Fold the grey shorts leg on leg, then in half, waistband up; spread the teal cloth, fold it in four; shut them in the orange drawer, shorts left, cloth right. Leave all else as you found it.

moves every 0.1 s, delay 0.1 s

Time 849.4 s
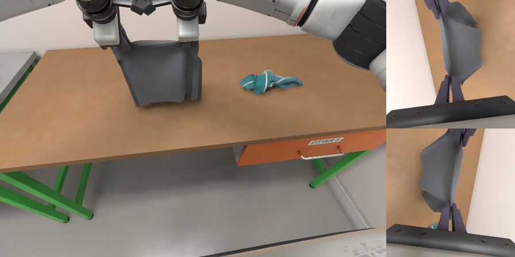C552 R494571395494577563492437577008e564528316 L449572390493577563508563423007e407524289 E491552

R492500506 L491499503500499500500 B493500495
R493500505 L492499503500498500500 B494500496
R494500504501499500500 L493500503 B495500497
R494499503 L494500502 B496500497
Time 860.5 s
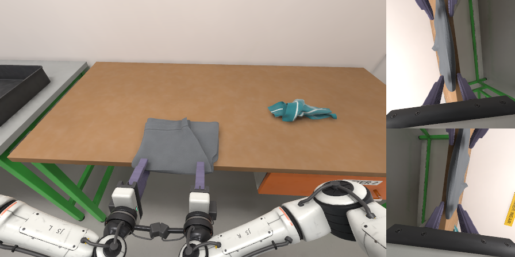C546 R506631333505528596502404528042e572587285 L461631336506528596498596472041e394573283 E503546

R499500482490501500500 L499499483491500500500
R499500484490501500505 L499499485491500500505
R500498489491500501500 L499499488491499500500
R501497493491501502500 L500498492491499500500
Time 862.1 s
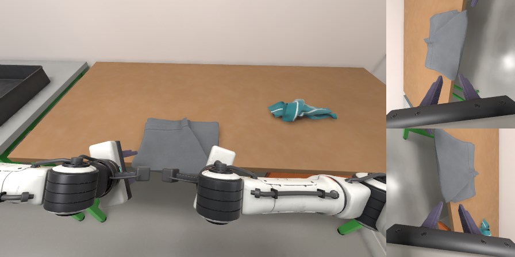C546 R514614324505578562534440573051e583581286 L459614328502578563526560425050e383551281 E503546

R513488502492511506500e506489504 L498488503490490495500
R515489503493513505500e506486507 L498489503492487496500
R516489503494514505500e506485507 L498489504493485496500
R517489503494515505500e508484506 L499489504493485496500
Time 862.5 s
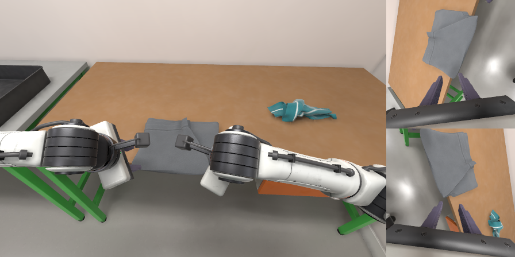C546 R520609325507586551551453572051e586577288 L458609329499586552543547423050e384546283 E503546

R518489504494515505500e510482505 L499489504494486496500
R519490504494515505500e511482504 L500490504494486496500
R519490504493514504500e512483503 L500490505493485496500
R520490505493514504500e513482502 L501490505493485496500
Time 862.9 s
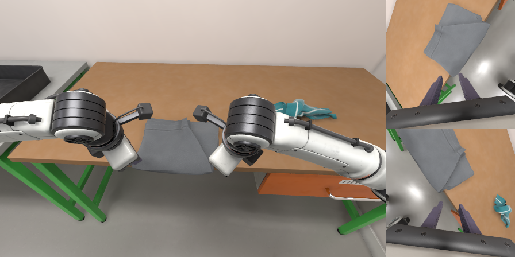C546 R528605327510591541570464562051e591570290 L458604331494590542562536430050e387544287 E503546

R520491505494514505500e516482500 L502491506494486496500
R520491504495514505500e516482499 L502492506494486496500
R521491505494513504500e516482498 L502492506494487496500
R521492505494513504500e518482496 L502492506494487496500
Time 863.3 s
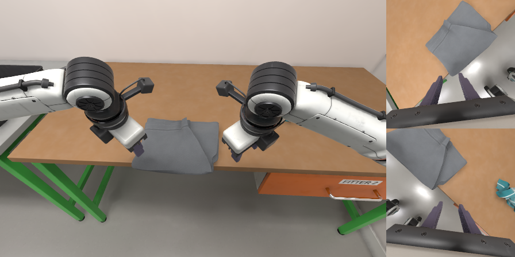C546 R537600329511595530583475549051e597562290 L458600333492595531578526443050e391543291 E503546

R521494505495513504500e517482495 L503494506494487496500
R521495505495512504500e516483494 L503494506494488497500
R520494505495511504500e515483494 L503495506494489497500
R520495505495511504500e514482494 L503495506495489497500
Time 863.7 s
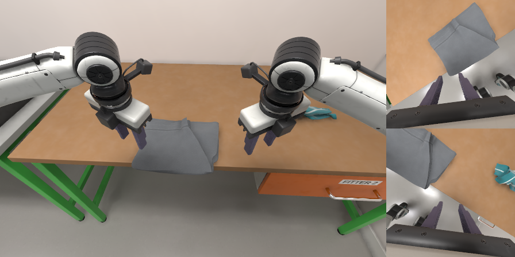C546 R546598331510597520593484534051e604555288 L460598336492597521588516456050e395542294 E503546

R519496505495511504500e512484494 L503496506496489497500
R519496506496511504500e512485493 L504496506496489497500
R519497505496510503500e511486493 L504497506495490497500
R518497505496509503500e509487494 L504498506496491497500
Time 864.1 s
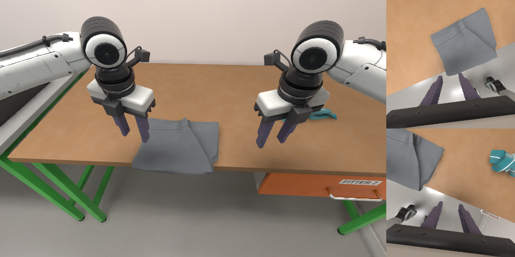C546 R554596333507599512598491519051e610547285 L461596338494599513595509471050e398541296 E503546

R518498505496509503500e508491494 L503498506496491497500
R517499505496509503500 L503498505496491498500
R517499505497508503500 L504499505496492498500
R517499504497508503500 L504500506497492498500
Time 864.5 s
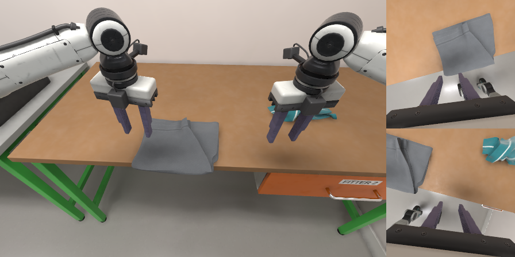C546 R562595335503600505600497506051e614544282 L463595341497600505599504483050e402541298 E503546

R517499505497508502500 L504500505497492498500
R515499505497507502500 L503499505497493498500
R509500503498504502500 L502500503498496498500
L501500501499498499500
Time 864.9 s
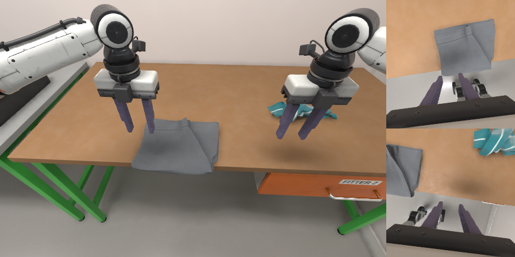C546 R568595337500600500600500496051e616544281 L464595343499600501600501493050e404541300 E503546

hold
R500500500500500499500
hold
hold
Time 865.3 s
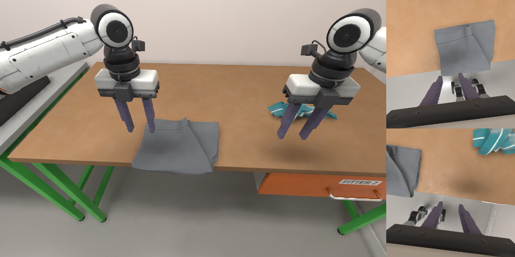C546 R569595337500600499600500495051e616544280 L464595343500600500600500495050e405541300 E503546

B500500496
B501500488
B502500479
R501500500 B503500470
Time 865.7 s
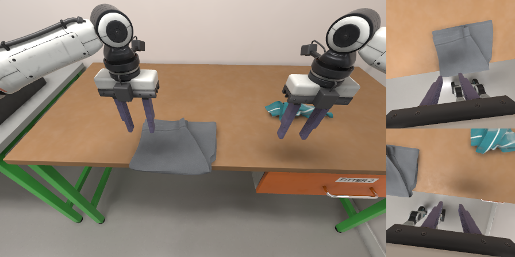C546 R569595337500600500600500495051e615544281 L464595343500600500600500495050e404541299 E503546

L501500500 B504500462
B504500455
R501500500 B505500448
B505500441
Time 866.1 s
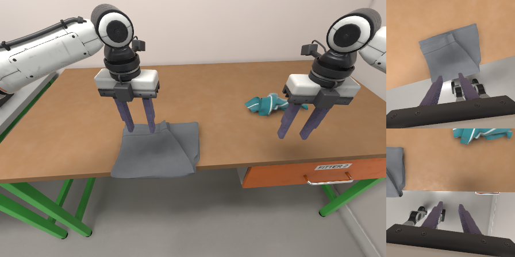C546 R569595337500600500600500495051e614544282 L465595343500600500600500495050e403541298 E503546

L501500501 B506499435
R500500499500501500500 B506499431
L501500500500501500500 B507499427
B507500423
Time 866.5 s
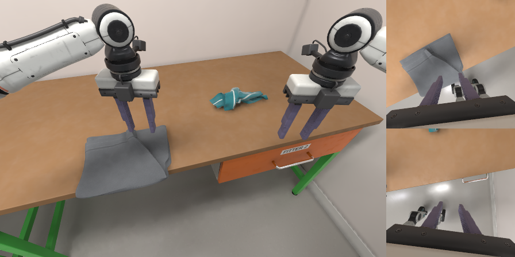C546 R569595337500600500600500494051e614544283 L465595343500600500600500495050e403541297 E503546

R501500500 B507500420
B507500418
B507499418
B508499418
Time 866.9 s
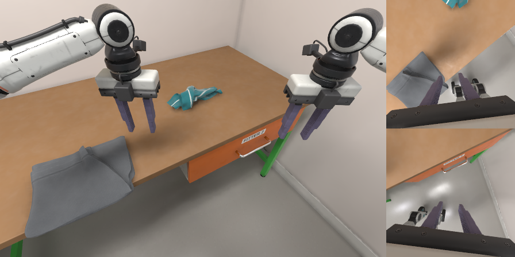C546 R570595337500600500600500494051e616544280 L465595343500600499600500494050e405541300 E503546

B508499420
B507500422
B506500425
B506500428
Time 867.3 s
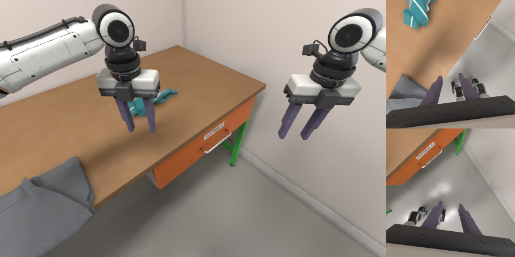C546 R570595337500600500600500494051e614544283 L465595343500600499600500494050e403541297 E503546

B506499433
B506499439
R499500500 B505500445
B504500452
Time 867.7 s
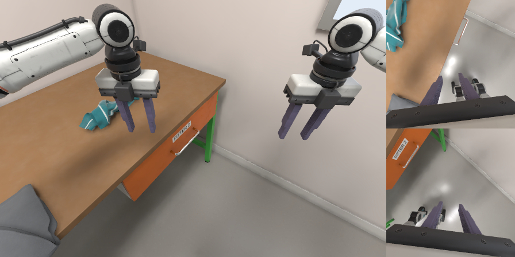C546 R570595337500600500600500494051e616544280 L465595343500600499600500494050e405541300 E503546

B504500460
L499500500 B503500468
R499500501 L499500500 B502500475
B501500484
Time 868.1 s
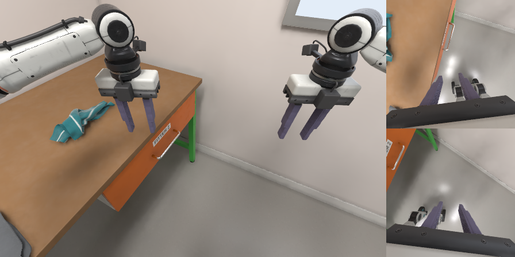C546 R569595337500600500600500494051e616544280 L465595343500600499600500494050e405541300 E503546

R499500500500499500500 L499500499 B501500493
L499500500500499500500 B505500499
B513500500
B524500500
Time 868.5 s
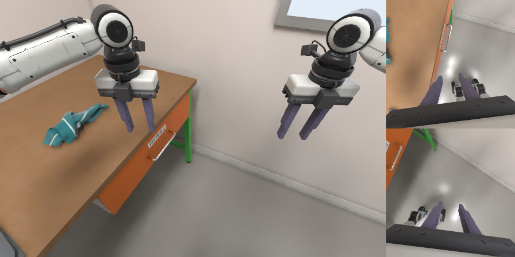C546 R569595337500600500600500495051e616544280 L464595343500600500600500495050e405542300 E503546

B535500500
B545500500
B552500500
B558500500
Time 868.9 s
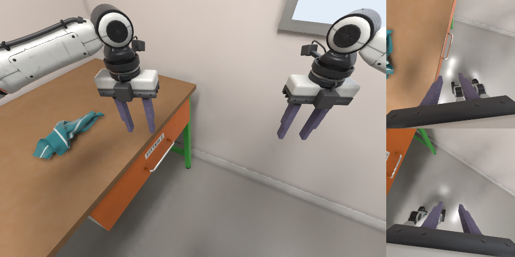C546 R569595337500600500600500495051e616544281 L464595343500600500600500495050e405541300 E503546

R500500501 B563500500
B566500500
B566500500
B565500500
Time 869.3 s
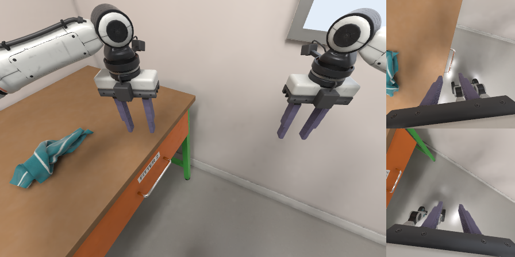C546 R569595337500600500600500495051e616544280 L464595343500600500600500495050e405541300 E503546

B562500500
B558500500
B551500500
B543500500
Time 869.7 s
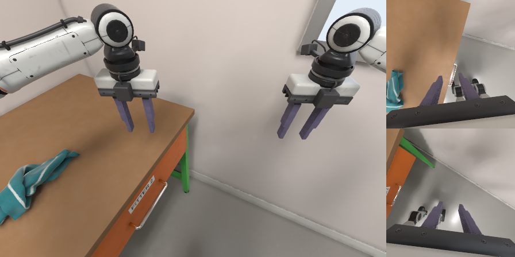C546 R569595337500600499600500495051e615544277 L464595343500600499600500495050e405541297 E503546

B534500500
B524500500
B514500500
B504500501
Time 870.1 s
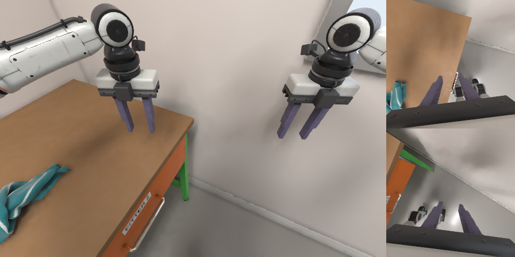C546 R569595337500600499600500495051e616544279 L464595343500600499600500495050e405541299 E503546

B500500507
B501500516
B503500525
L499501501 B504500533
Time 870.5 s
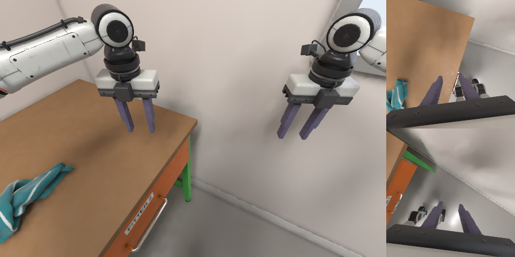C546 R569595338499600500600500495051e616544279 L464595343500600500600500495050e405541301 E503546

R499500500 B504500542
L499500499 B505500549
B505500556
R499500501 B506500562
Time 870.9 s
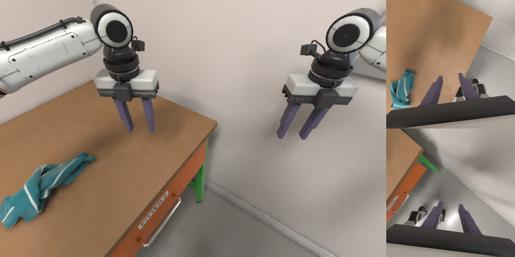C546 R569595337500600500600500495051e617544278 L464595343500600500600500495050e406541302 E503546

L499500500 B506501568
B507501572
B507501576
B507500579
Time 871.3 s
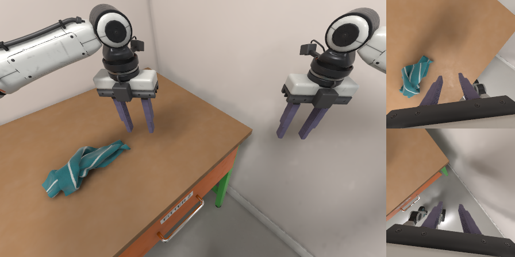C546 R569595338500600499600500495051e615544281 L464595343500600500600500495050e404541300 E503546

R500500500 B507500581
B508500582
B508501582
B507501580
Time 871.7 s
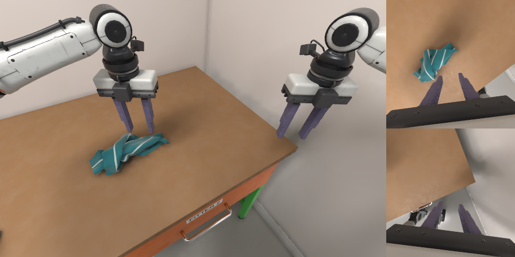C546 R569595338500600499600500495051e615544281 L464595343500600500600500495050e404542300 E503546

B507501578
B507500575
B507500572
B506500567
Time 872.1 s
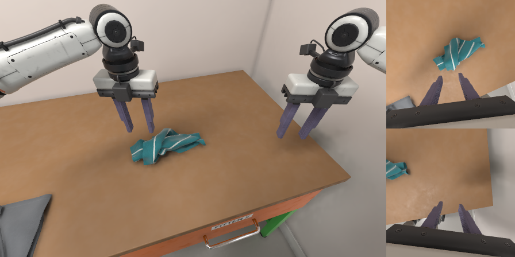C546 R569595338500600499600500495051e617544277 L464595343500600500600500495050e406541302 E503546

B505501561
B505501554
B504500547
R501500500 L501500500 B504500540
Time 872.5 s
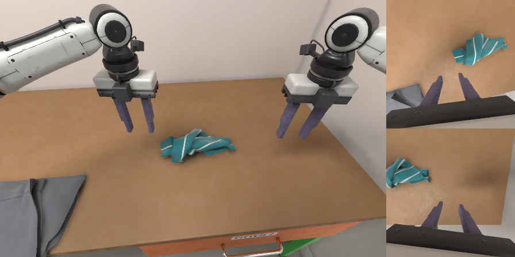C546 R569595338500600499600500495051e616544279 L464595343500600500600500495050e406542301 E503546

B503500532
B502500523
R501500500 B501500515
R502500499 L502499500
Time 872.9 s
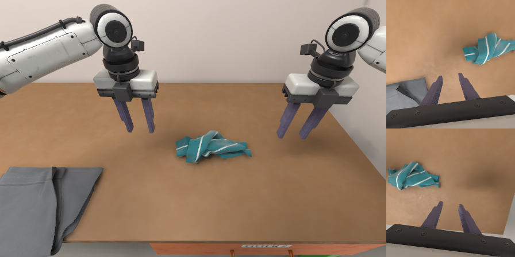C546 R569595338500600499600500495051e616544280 L464595343500600500600500495050e405542300 E503546

hold
hold
hold
hold
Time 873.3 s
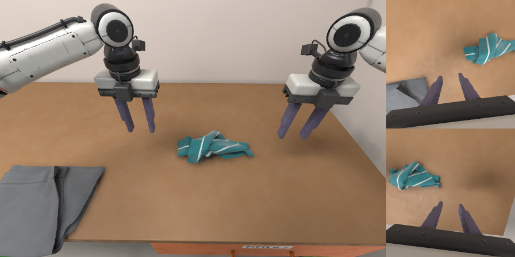C546 R569595337500600500600500495051e616544281 L464595343500600500600500495050e405541300 E503546

E499501
E488508
E474517
E467521
E475516
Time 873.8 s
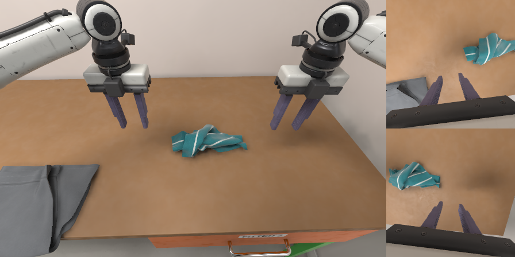C548 R563594342500600500600500501051e613543288 L458594341500600500600500501050e401541294 E499548

hold
hold
hold
hold
hold
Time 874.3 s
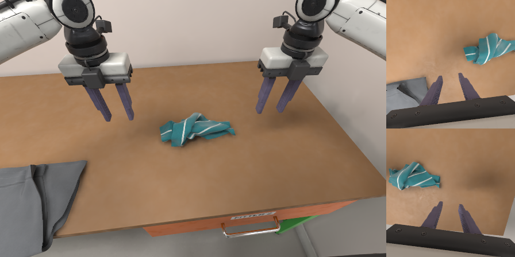C551 R555593346500600500600500508051e609543296 L451593338500600500600500508050e397540288 E495550

hold
R499502501500496500500 L504502503
R498505502500492500500 L508504506501500500500
R497507502500491500500 L510505508
R496506502500490500500 L510505508502500500500
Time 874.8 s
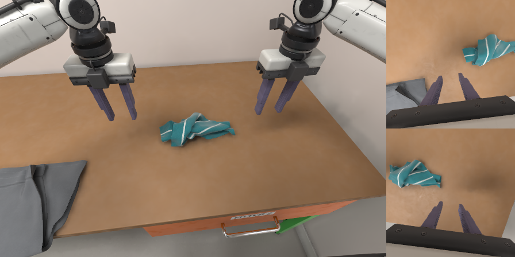C551 R555595347500600499599500515051e608543296 L453594340500600500600500508050e398540289 E495550

R496506502500489500500 L510506508
R497506503500489500497 L511506508
R497507503500489500500 L512506509501500500500
R497508503500488500500 L512506510502499500497
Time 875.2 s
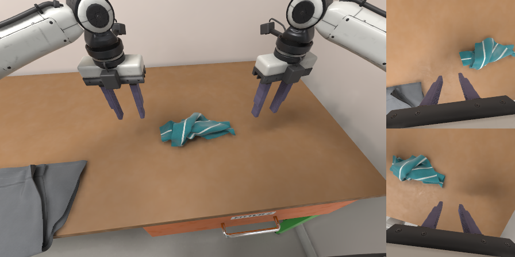C551 R553597348500600499595500531051e607544297 L457597344500600502600500508050e403541291 E495550

R496508503500487500500 L513507510503499500500
R495508503500487500500 L514507510
R495509503501486500500 L514508511502500500500
R496509503501485500500 L515508512502500500497
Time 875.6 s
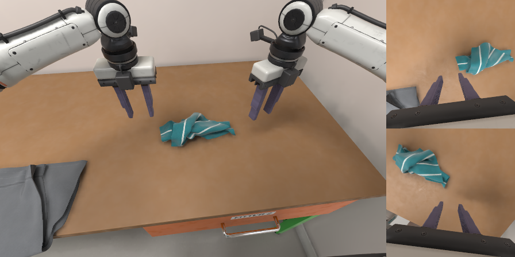C551 R551601349500600499587500549048e605545298 L463600348500600504600500509047e408543294 E495550

R495509504500484500500 L516508512502500500500
R495510504500484500496 L516508513503500500500
R495510504500484500500 L516509513503500500500
R495510504500483500495 L516508513
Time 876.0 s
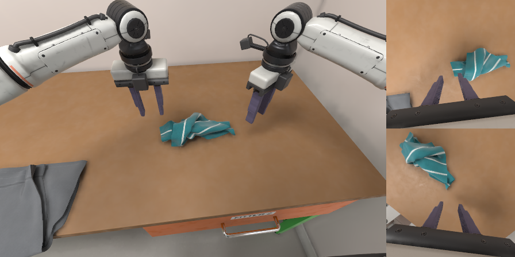C551 R549605351500600500573500569048e603547299 L470603353499600508600500509046e415544297 E495550

R494510504500483500500 L517508513502500500500
R494510504501483500497 L517509513503499500497
R495510504501483500500e497499502 L517509513503499501500
R495510503500484500500 L517508513503500500500
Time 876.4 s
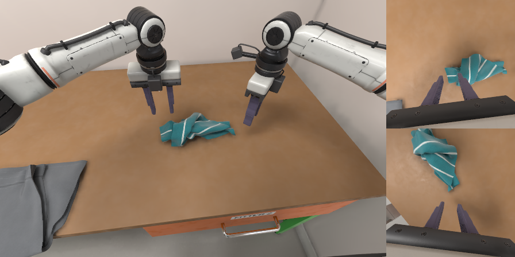C551 R547609352500600500552500585042e601549300 L477607359499599510599500510046e423545299 E495550

R495509504500485500500 L516508513
R495509504500485500500 L515508512502500500500
R495508504500485501500 L514507511
R496508503500486501497 L514507511503500500500
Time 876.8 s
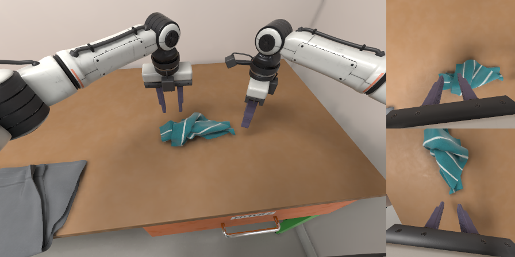C551 R544613354500600499531500595042e598549301 L484611364499599513600500510043e432546301 E495550

R496508503501487500500 L513507511503500500500
R496508503501488500496 L512506510502499500500
R496507502500488500500 L512506509502499500497
R497507502500489500500 L511506508502500500500
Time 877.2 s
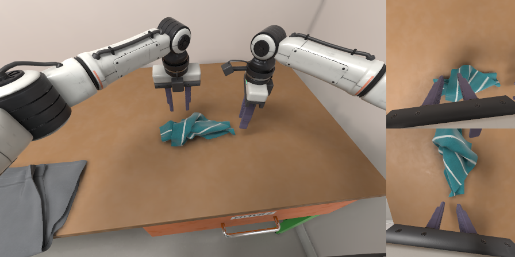C551 R543617355500600500512500599038e597550302 L490614369498599516599500511043e441547301 E495550

R497506502500490500500 L511505509
R497506502500490500500 L510505508502500500500
R497506503500490500500 L510505507
R497505503501492500500 L508504507
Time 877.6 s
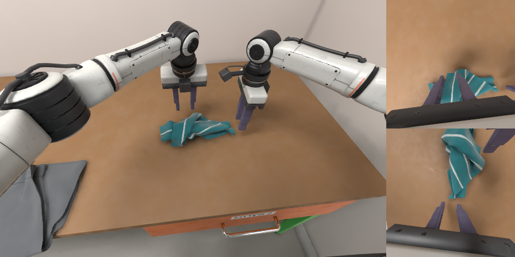C551 R541619356500600500497500600038e595551303 L494616372498598518599500511040e448547301 E495550

R498503501501495500500 L506502505501500500500
hold
hold
hold
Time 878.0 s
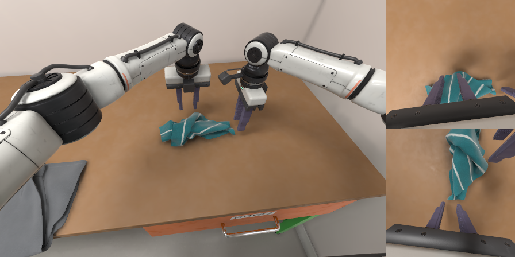C551 R541621357500600500489500599038e594552303 L496617374498598519599500511040e453547300 E495550

R499504501 L499506500
R498508500 L499512499
R497512500 L498516499
R496513500 L498517499
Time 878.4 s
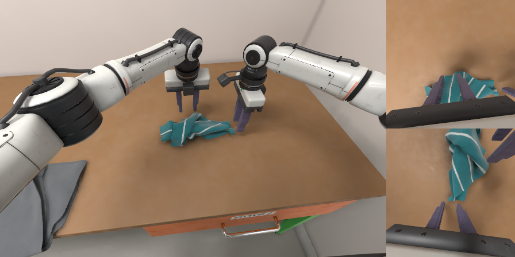C551 R540623357500600500489500599038e594553303 L496620374498598519599500511040e453549300 E495550

R496514500 L499519498e501505500
R496514500 L499518499e502505499
R497512500499500500500 L499515499
R498510500 L499513499
